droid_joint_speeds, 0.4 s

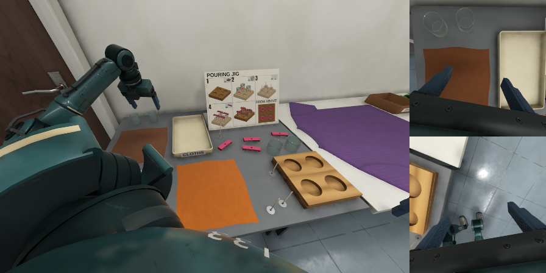R joints 80 41 -71 87 -99 102 -136, 521 -229 112, 0 0 -100, 0 -100 0, 110. L joints 126 112 -99 104 72 -102 30, 284 628 181, 23 22 -95, 66 -75 -1, 94. Torso joints 306. Base. Head 46 40. Camera 89 61 463, 53 55 -64, 72 -70 0

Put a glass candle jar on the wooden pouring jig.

[0.00, 0.00, 0.00, 0.00, 0.00, 0.00, 0.00, 0.00, 0.04, 0.11, -0.07, -0.46, -0.25, 0.31, -0.26, 0.17, 0.000, 0.000, 0.000, 0.000, 0.00, 0.00]
